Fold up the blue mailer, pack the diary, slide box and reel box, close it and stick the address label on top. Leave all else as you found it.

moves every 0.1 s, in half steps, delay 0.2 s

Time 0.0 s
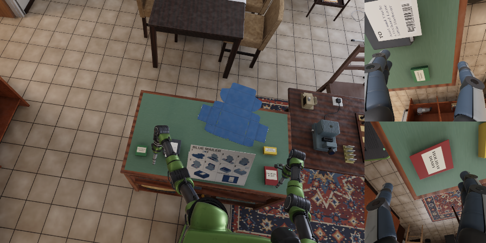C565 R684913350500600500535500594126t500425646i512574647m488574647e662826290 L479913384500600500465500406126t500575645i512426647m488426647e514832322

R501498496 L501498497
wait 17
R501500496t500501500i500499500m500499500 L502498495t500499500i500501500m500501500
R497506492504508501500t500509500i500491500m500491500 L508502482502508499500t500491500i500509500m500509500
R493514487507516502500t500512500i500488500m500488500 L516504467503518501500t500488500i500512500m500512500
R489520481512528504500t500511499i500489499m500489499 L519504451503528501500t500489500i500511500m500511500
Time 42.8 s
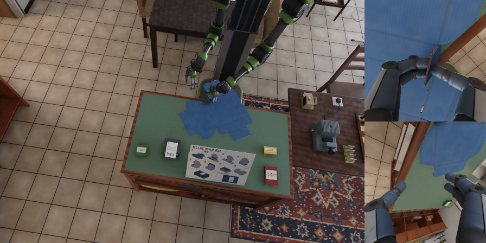C565 R533905518494591459545466418075t500453645i512546647m488545647e579852606 L575937502482596476445510583000t500517625i512503628m488502629e655848551

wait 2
R503500501 Lt500492500m500514486
L504504499499496498500
L504504494499488498500
L504504488499478498500
L505504483497470499500
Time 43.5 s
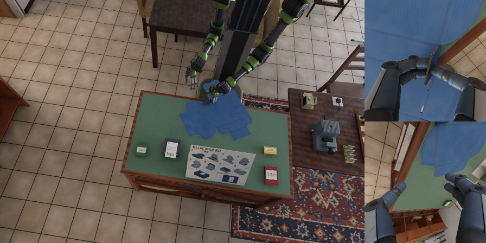C565 R533905518494591459545466418075t500453645i512546647m488545647e579852606 L575937501482595476444510582000t500517625i512503628m488502629e655848551

L506504481497464499500
L507504478499462498500
L510504475499460498500
L513504470499460498500
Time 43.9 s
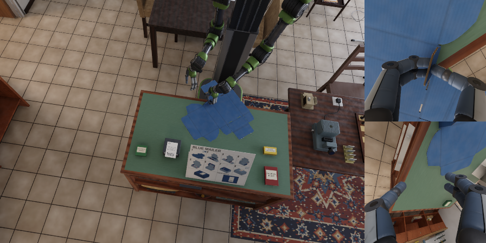C565 R533906518494591459545466418075t500453645i512546647m488545647e579852606 L575937499486595474432510573000t500517626i512503627m488502629e656848551

L516504467497460499500
L519504464497462499500m500515484
L520504461499462498500
L523504458499462498500
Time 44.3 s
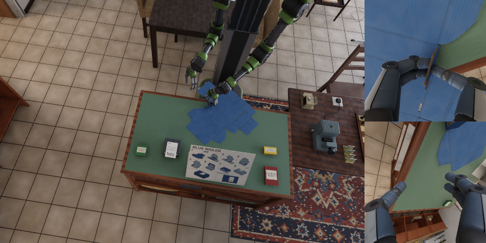C565 R533906518494591459545466418075t500453645i512546647m488545647e579852606 L576937494493596472417510555000t500517626i512503627m488502629e656848551

L524504455499462498500
L528504454499462498500
L527504452499462498500
L528504454499464498500
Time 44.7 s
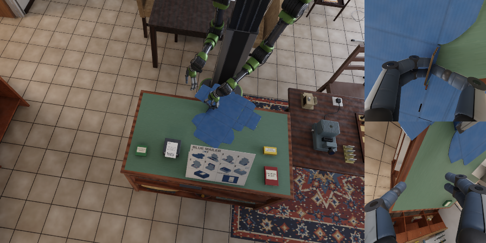C565 R533906518494591459545466418075t500453645i512546647m488545647e579852606 L580937485500596471406510533000t500517626i512503627m488502629e655847548

L528504458499468498500
L527504463499472498500
L525504468499474498500
L522504471499478496500
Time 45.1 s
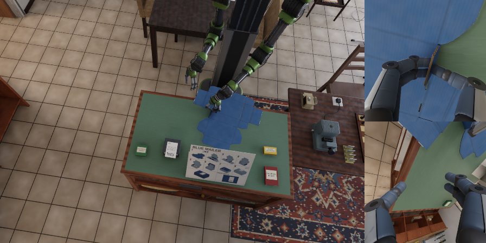C565 R533906518494591459545466418075t500453645i512546647m488545647e579852606 L583937478505596472402510515000t500517626i512503627m488502629e654846546

L519504481499484496500
L513504489
L509504497499496498500
hold
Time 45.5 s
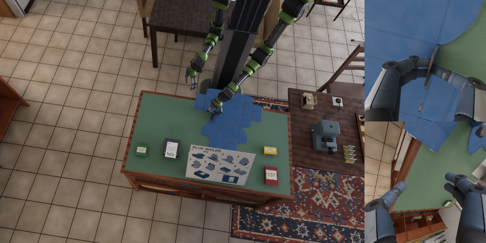C565 R533906518494591459545466418075t500453645i512546647m488545647e579852606 L586937473509596472401510502000t500517626i512503627m488502629e653845544

hold
L503504490
L503504478
L501504468
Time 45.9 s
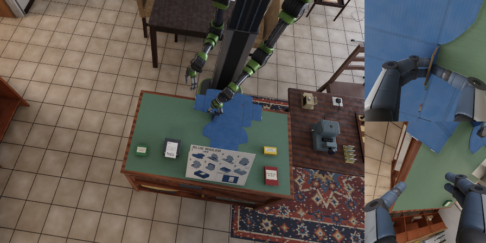C565 R533906518494591459545466418075t500453645i512546647m488545647e579852606 L587937472510596472400510500000t500517626i512503627m488502629e653845544

L501504466499498498500
L501504466
L502504470
L503504480
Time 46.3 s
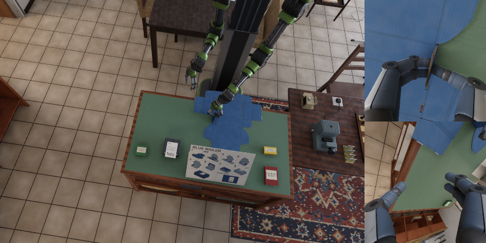C565 R533906518494591459545466418075t500453645i512546647m488545647e579852606 L586937467510595472401510499000t500517626i512503627m488503628e650842538

hold
hold
hold
L503498501500500500500
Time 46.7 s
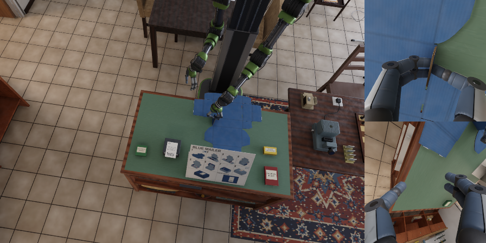C565 R533906518494591459545466418075t500453645i512546647m488545647e579852606 L586937463510595472401510498000t500517626i512503627m488503628e648840536

hold
hold
hold
hold
L503498501500500500500
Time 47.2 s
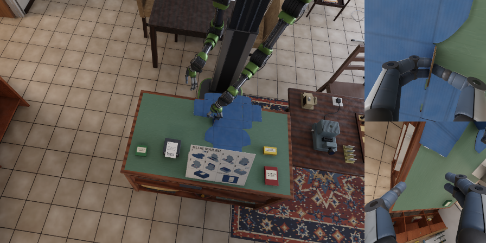C565 R533906518494591459545466418075t500453645i512546647m488545647e579852606 L586936463510595472400510498000t500517627i512504627m488503628e648840536

hold
hold
L501498502
R504500501t500504497i500496497m500496496 Lt500493499i500509492m500511490
R523504500499504498500t500512486i500488487m500488486 Lt500498500i500503498m500504497
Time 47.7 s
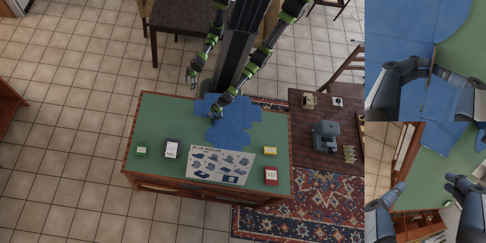C565 R533906518494591459545466418075t500453645i512546647m488545647e579852606 L586936463510595472401510498000t500518627i512504627m488503628e648840536

R545510497501506496500t500513485i500487485m500487485 Lt500501500i500499500m500499500
R576516494499512492500t500508491i500493492m500494493 Lt500502500i500498500m500498500
R601522492498518488500t500505498i500497499m500497499 Lt500503500i500497499m500497499
R616528491498526482500t500502498i500499497m500499498 Lt500504500i500496499m500496499
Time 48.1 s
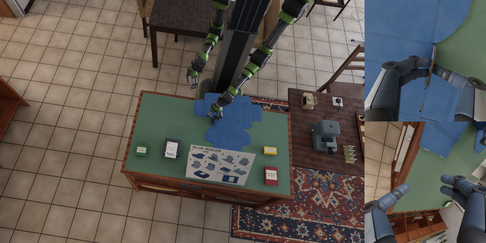C565 R538907518494591460543466416049t500466632i512533634m488532633e578852607 L585936463510595472401510498000t500519627i512502628m488501629e648840536

R622530491497530480500t500505498i500497498m500497498 Lt500514503i500479502m500479501
R626530491498532475500t500512495i500491497m500491497 L502490506t500526515i500469503m500474502
R626530491498532475500t500499499i500500499m500500499 L501480510501500497500t500529517i500466514m500466513
R628530490497532473500 L501468515t500522512i500472517m500472517
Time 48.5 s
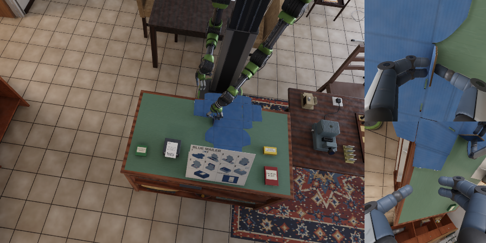C565 R557911515496591459526461412042t500471630i512530632m488530632e574851609 L586936463510595472401510498022t500529630i512490629m488489629e649840536

R628530489498532475500 L498460513t500512505i500484512m500483512
R628530489496532476500 L498460513t500503502i500491506m500490506
R626530489497528480500 L498464511t500497500m500496502
R616528491498522482500 L503470508498500501500t500495500i500498501
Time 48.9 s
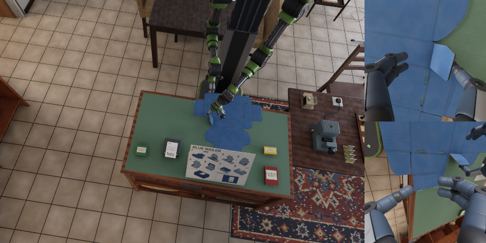C565 R578917513500590457503457410043t500469629i512530631m488530631e569852606 L585931465511595472401511498082t500556645i512457645m488457645e651843540

R604524493499514485500 L508474504498502501500
R583518494499508490500 L520480495496502501500
R562514495500504494500 L535486490494504502500t500497500
R537508497 L554488489490504501500t500496500
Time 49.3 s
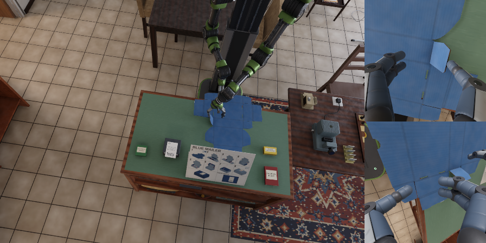C565 R597921511503590456488457411044t500469629i512530631m488530631e568853601 L586926466511595471401511499081t500552646i512454647m488454647e654845543

L568486493486506503500t500496500
L577490496482508502500
L580498499480510503500
L580506497478512504500
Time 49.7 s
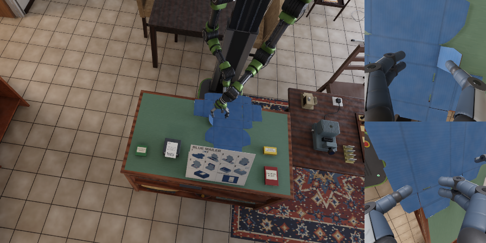C565 R604923511504590456486457411044t500469629i512530631m488530631e568853599 L595924464508594466400509501077t500548646i512454647m488454647e662849549

L578510498478514504500
L575506501478514504500
L572500504478514504500
L562488508480512503500
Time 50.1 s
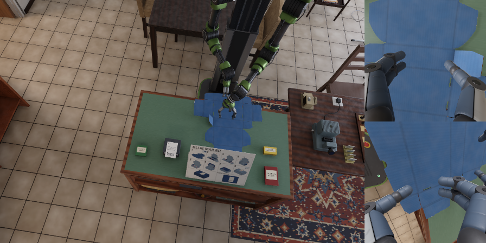C565 R604923511504590456486457411044t500469629i512530631m488530631e568853599 L608925463503589454401508508076t500547646i512454647m488454647e672852558

L554480508484510503500
L541474507490508501500
L531476504494504500500
L517484500496502499500
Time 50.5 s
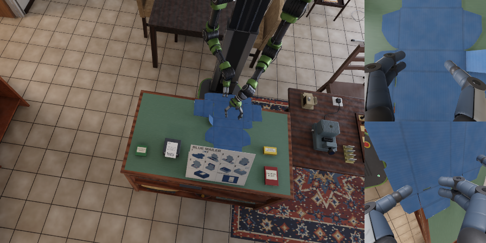C565 R604923511504590456486457411044t500469629i512530631m488530631e568853599 L618923464498583445401507514076t500547646i512454647m488454647e678853566

hold
hold
L501498502
hold
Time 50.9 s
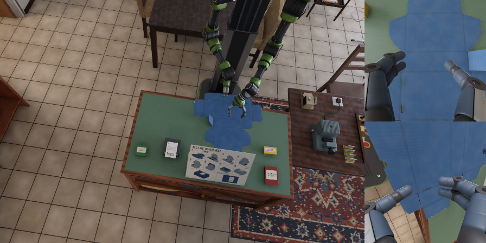C565 R604923511504590456486457411044t500469629i512530631m488530631e568853599 L621920463497582443401507515076t500547646i512454647m488454647e679853568

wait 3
L501498504
L501494508
hold
hold
L501498504
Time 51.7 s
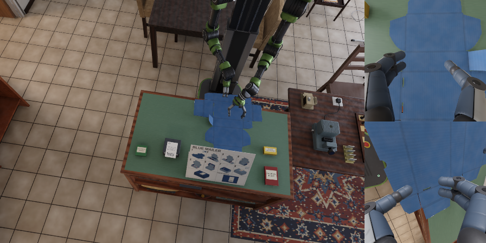C565 R604923511504590456486457411044t500469629i512530631m488530631e568853599 L621920464497582443401507515076t500547646i512454647m488454647e679853568

hold
hold
hold
B494497504
B482491513
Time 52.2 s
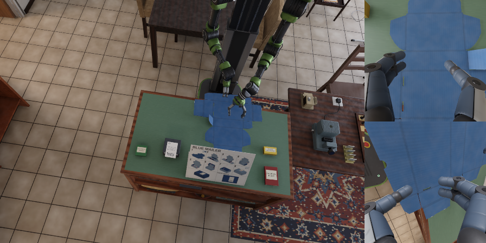C565 R604923511504590456486457411044t500469629i512530631m488530631e568853599 L622920464497582443401507515076t500547646i512454647m488454647e679853569

B470484522
B466481525
B470484521
B482491512
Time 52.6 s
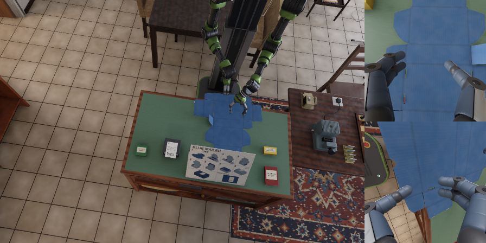C565 R605923518506590457490457410044t500469629i512530631m488530631e565853604 L625920473499582443401507511076t500547646i512454647m488454647e678853578

hold
hold
R508506482
hold
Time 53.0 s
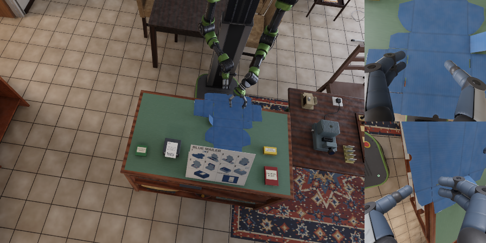C565 R604923526508590456493457410044t500469629i512530631m488530631e562853610 L625919481501582442401507508076t500547646i512454647m488454647e675853588

hold
hold
hold
hold
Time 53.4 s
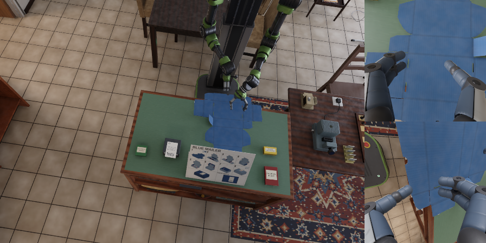C565 R605923525507590456493457410044t500469629i512530631m488530631e562853610 L626919480501582442401507508076t500547646i512454647m488454647e676853589

hold
hold
hold
hold
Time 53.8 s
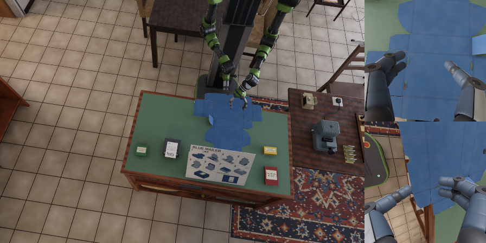C565 R605923525507590457493457410044t500469629i512530631m488530631e562853610 L626920480501582443401507508076t500547646i512454647m488454647e676853589

R499500504 L499498504
R499510504e500512500 L499510504e499512498
R501526502e500528500 L501526502e499528498
R500538500e500540500 L500538500e500540500
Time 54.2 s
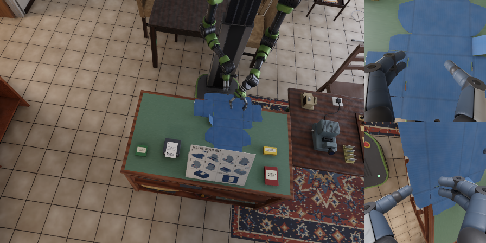C565 R605923525507590456493457410044t500469629i512530631m488530631e562853610 L626920480501582442401507508076t500547646i512454647m488454647e676854588

R500536500e500540500 L500536500e500540500
R500522500 L500522500
hold
hold
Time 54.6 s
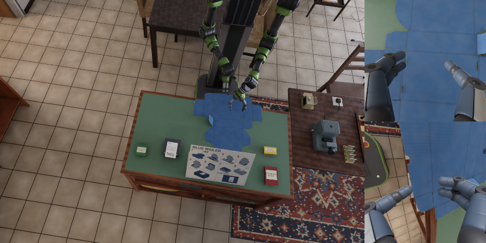C565 R605930525507590457493457410044t500469629i512530631m488530631e562859610 L626926480501582443401507508076t500547646i512454647m488454647e676860588

hold
L501518504
R501500502 L503538501
L504558501
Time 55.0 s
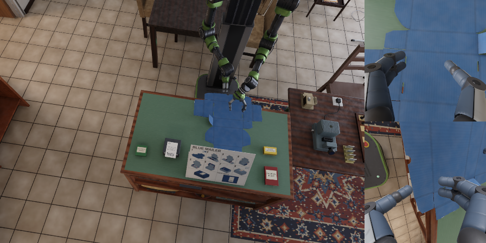C565 R605930525507590456493457410044t500469629i512530631m488530631e562860610 L626927480501582443401507508076t500547646i512454647m488454647e676860588

L506568500501498502500
L504564501
L503556501
L501546504
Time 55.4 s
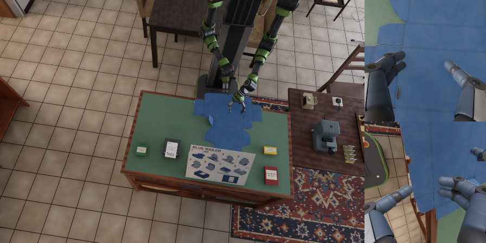C565 R605930525507590457493457410044t500469629i512530631m488530631e562860610 L627938480501582443400506507076t500547646i512454647m488454647e674860585

L501538504
L501532502
L501532504
hold
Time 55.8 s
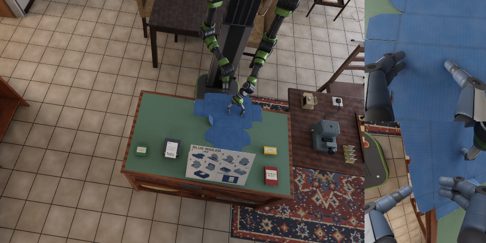C565 R605930525507590456493457410044t500469629i512530631m488530631e562859610 L627943480501582442400506507076t500547645i512454647m488453646e673860583

L503532503
hold
Lt500502501m500503502
hold
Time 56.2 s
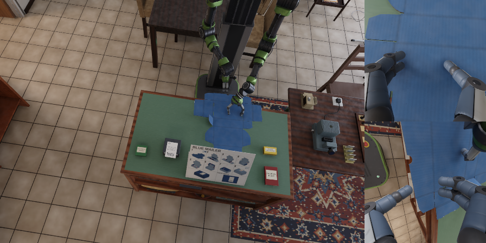C565 R605930526507590456493457410044t500469629i512530631m488530631e562859610 L626943480501581441400506507076t500546645i512454647m488452645e673859582

L506532504504500499500m500504503
hold
Lt500503501m500505503
hold
R504512492
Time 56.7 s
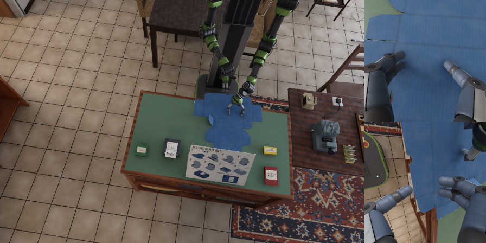C565 R605930526507590456493457410044t500469629i512530631m488530631e562860610 L626943480501581441400507507076t500546645i512454647m488453646e673860582

R513532489502496499500
R523558488
R528582490 Lm500505502
R524590491500500500500
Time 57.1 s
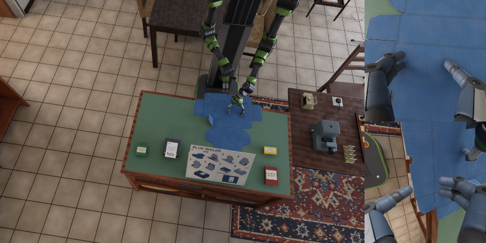C565 R606933525508590456494457410044t500469629i512530631m488530631e563860608 L627943480502581441400507506076t500547645i512454647m488453646e673860582

R517582490
R508560482500502500500 Lt500503501
R502534470
R499512462
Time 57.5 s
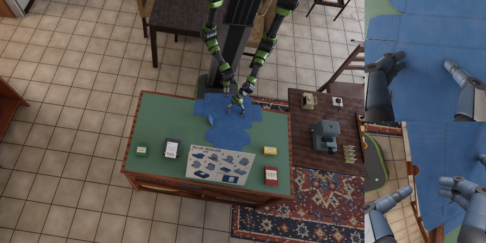C565 R610947524508590456494457410044t500469629i512530631m488530631e566860602 L627943480502581441400507506076t500547645i512454647m488453646e673860582

R497494461504500501500 Lm500505502
R498480471508500499500
R499464479510500499500t500501500
R498456482506500498500
